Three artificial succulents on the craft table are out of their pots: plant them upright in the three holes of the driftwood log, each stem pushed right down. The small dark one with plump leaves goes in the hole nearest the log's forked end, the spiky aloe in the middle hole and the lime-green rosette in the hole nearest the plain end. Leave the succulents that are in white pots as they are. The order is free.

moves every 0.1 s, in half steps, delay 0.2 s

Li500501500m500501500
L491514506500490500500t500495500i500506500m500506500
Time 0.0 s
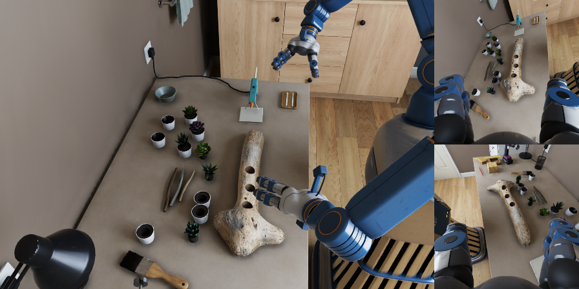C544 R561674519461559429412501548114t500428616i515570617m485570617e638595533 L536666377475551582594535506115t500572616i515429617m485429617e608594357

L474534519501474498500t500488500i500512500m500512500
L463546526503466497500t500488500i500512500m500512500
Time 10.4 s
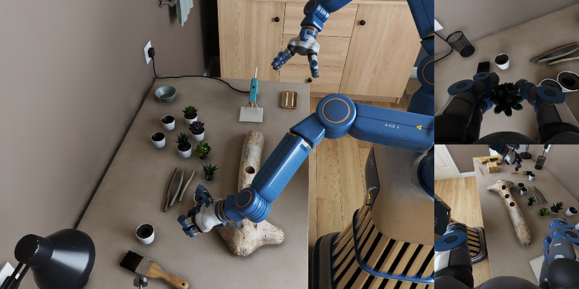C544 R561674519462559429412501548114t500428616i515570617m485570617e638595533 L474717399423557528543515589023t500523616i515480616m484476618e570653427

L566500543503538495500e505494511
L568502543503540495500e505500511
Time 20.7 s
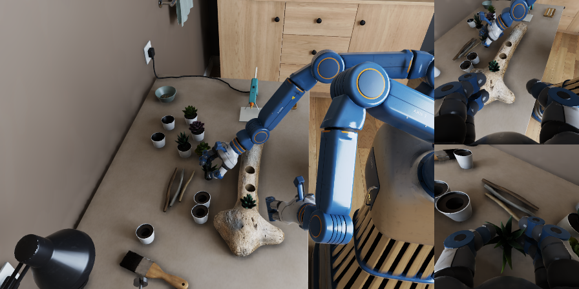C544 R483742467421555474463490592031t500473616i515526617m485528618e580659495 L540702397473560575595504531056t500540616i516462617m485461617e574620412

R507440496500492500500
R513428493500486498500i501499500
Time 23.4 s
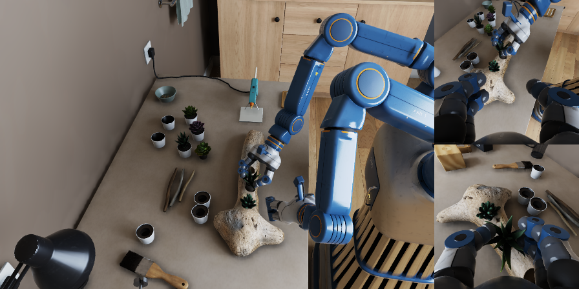C544 R519728442442560445428493569031t500473616i515526617m484527617e585633502 L540702397473560575595504531056t500540616i516462617m485461617e574620412

R500520502
R500516500
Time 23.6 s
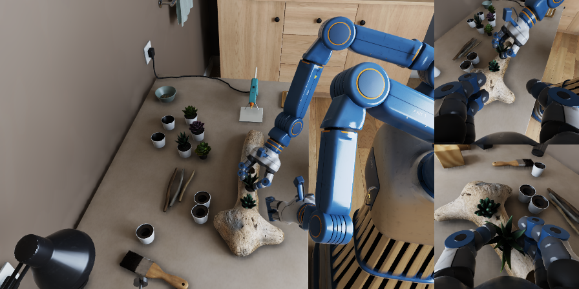C544 R519731442442560445428493569031t500473616i515526617m484527617e585635502 L540702397473560575595504531056t500540616i516462617m485461617e574620412

hold
R502502500
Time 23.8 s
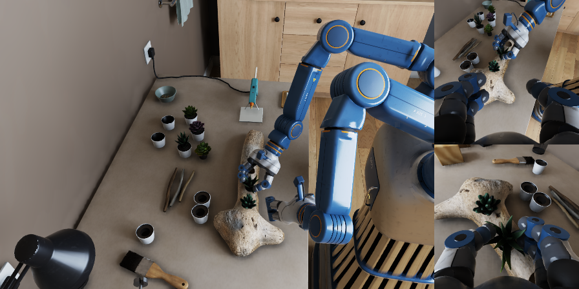C544 R519734442442560445428493569031t500473616i515526617m484527617e584638502 L540702397473560575595504531056t500540616i516462617m485461617e574620412

hold
hold
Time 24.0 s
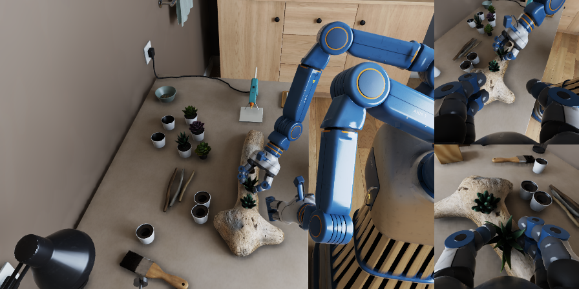C544 R519735442442560445428493569031t500473616i515526617m485527617e584638502 L540702397473560575595504531056t500540616i516462617m485461617e574620412

Rt500502499m500498499
R500498500t500499500m500499500
Ri500501500m500501500
R500496500t500498500i500502500m500502500
R502494500t500497500i500503500m500503500
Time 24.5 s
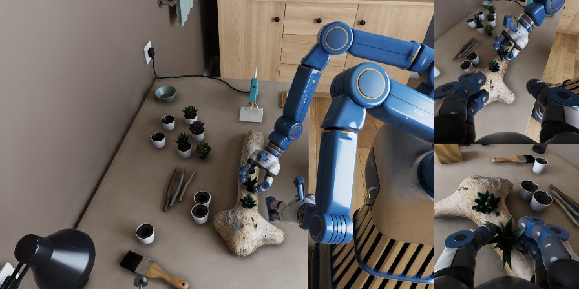C544 R519735442442560445428493569031t500473616i515526617m485528617e584638502 L540702397473560575595504531056t500540616i516462617m485461617e574620412

R502494500t500497500i500504500m500503500
R500496500t500490500i500509500m500509500
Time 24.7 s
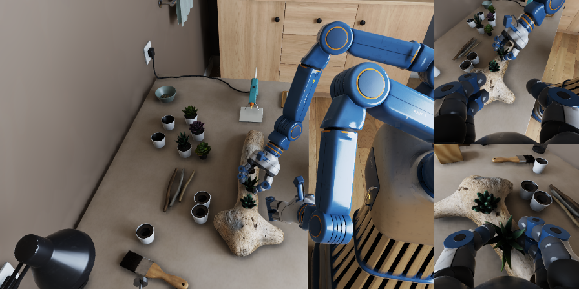C544 R519734442442560445428493569033t500472616i515526617m485528617e584638502 L540702397473560575595504531056t500540616i516462617m485461617e574620412

Rt500487500i500513500m500513500
Rt500486500i500514500m500513500
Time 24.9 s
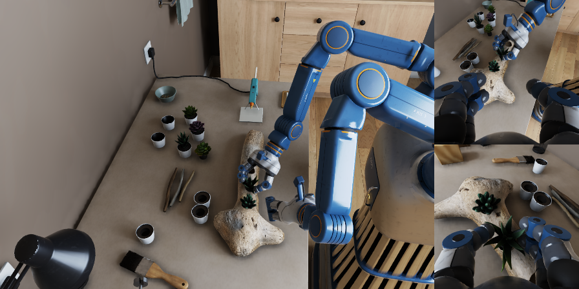C544 R519734442442560445428493569036t500470616i515528617m485530617e584638502 L540702397473560575595504531056t500540616i516462617m485461617e574620412

Rm500509500
hold
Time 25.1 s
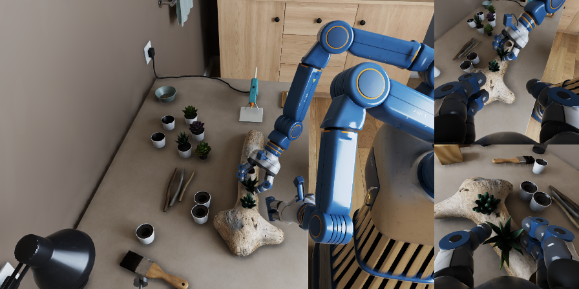C544 R519734442442560445428493569047t500464617i515533618m485535618e584638502 L540702397473560575595504531056t500540616i516462617m485461617e574620412

Rm500502500
R502496500i500503500m500502500
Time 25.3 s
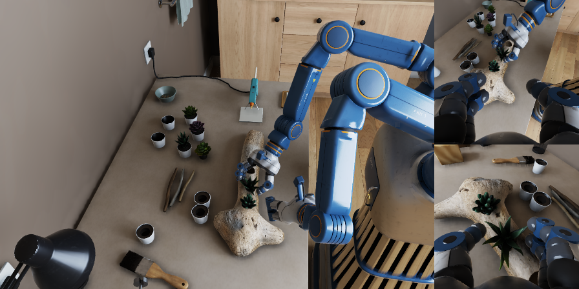C544 R519734442442560445428493569061t500457617i515540618m485542618e584638502 L540702397473560575595504531056t500540616i516462617m485461617e574620412

R507478504t500493500i500508500m500507500
R511458510t500489500i500511500m500511500
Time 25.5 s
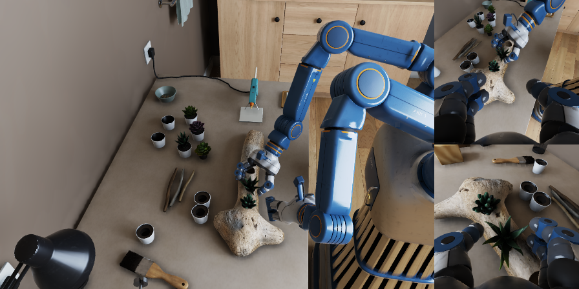C544 R519734442442560445428493569065t500455616i515543618m485543618e584638502 L540702397473560575595504531056t500540616i516462617m485461617e574620412

R514438515500504500500i500510500
R514428525500508502500e527432508
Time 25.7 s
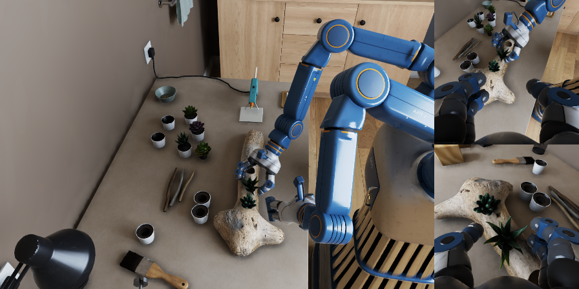C544 R520732443442560445428493569068t500454616i515544618m485545618e585635502 L540702397473560575595504531056t500540616i516462617m485461617e574620412

R501436547503516503500t500497499e530436511
R486454567503522503500
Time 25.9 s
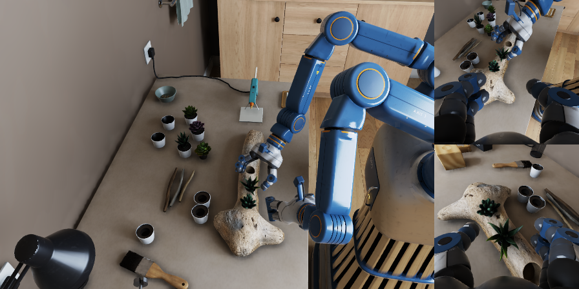C544 R521725445441560446429493570081t500447617i515551618m485551618e587629503 L540702397473560575595504531056t500540616i516462617m485461617e574620412

R472484579501524504500
R463510583503526505500
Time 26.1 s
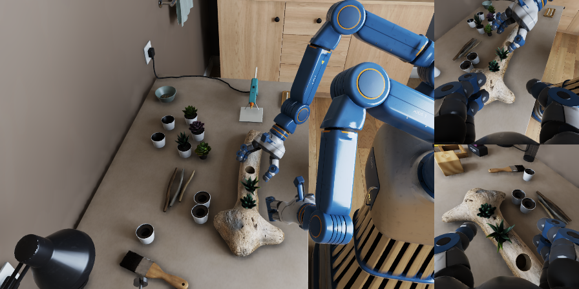C544 R522718449437560450433491574086t500444616i515554618m485553618e590621504 L540702397473560575595504531056t500540616i516462617m485461617e574620412

R457520585503526505500
R457522585503526505500e492524510
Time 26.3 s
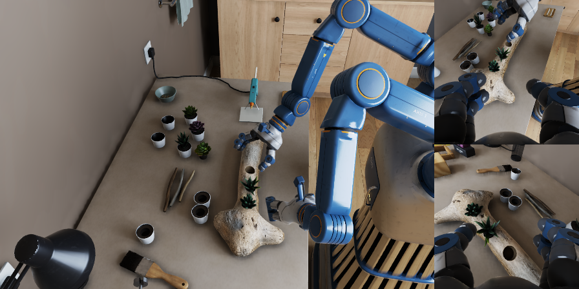C544 R519715458432559456440490579087t500444616i515554618m485554618e592619505 L540702397473560575595504531056t500540616i516462617m485461617e574620412

R460524586503526505500
R459522584503526505500
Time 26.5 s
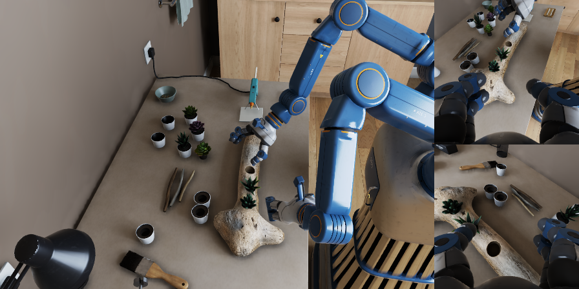C544 R514718467427558464448488585087t500444616i515554618m485554618e591621505 L540702397473560575595504531056t500540616i516462617m485461617e574620412

R460522582503526505500
R461520576503524505500
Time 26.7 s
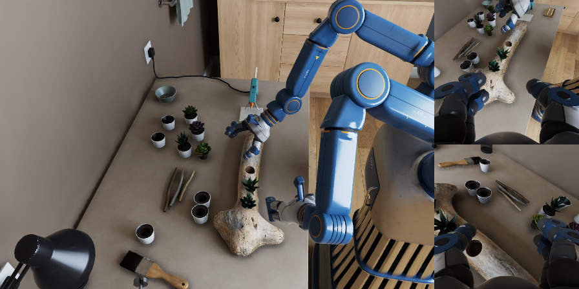C544 R510720477423557472457486589087t500444616i515554618m485554618e590624507 L540702397473560575595504531056t500540616i516462617m485461617e574620412

R468516563501520504500
R477512549501514504500e494524508
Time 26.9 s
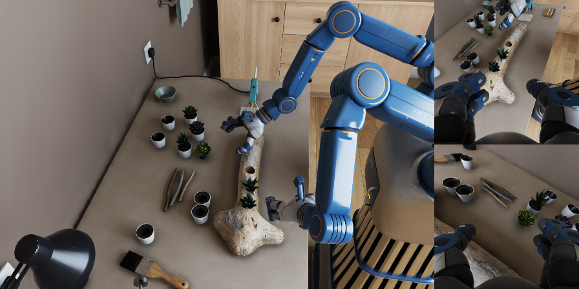C544 R505723486419556481467484593087t500444616i515554618m485554618e589627507 L540702397473560575595504531056t500540616i516462617m485461617e574620412

R486506528502508501500e497512505
R496502509
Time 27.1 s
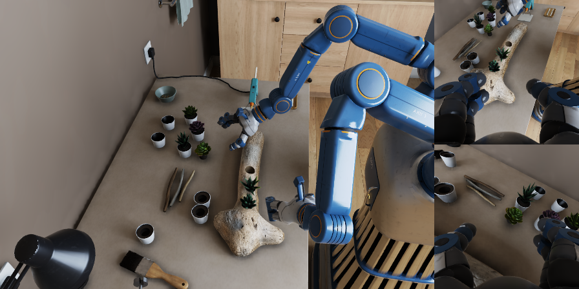C544 R502725494417555487474483595087t500444616i515554618m485554618e588630507 L540702397473560575595504531056t500540616i516462617m485461617e574620412

R500500502500502502500
hold
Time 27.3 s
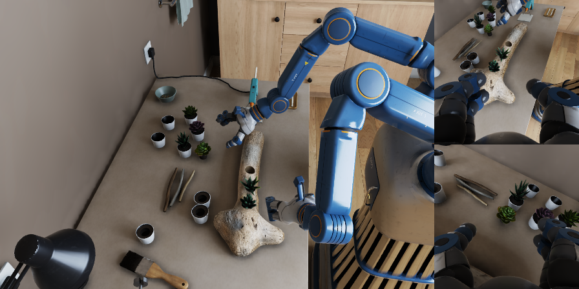C544 R500726498417554490477483596087t500444616i515554618m485554618e587632508 L540702397473560575595504531056t500540616i516462617m485461617e574620412

R500500500500500500500
hold
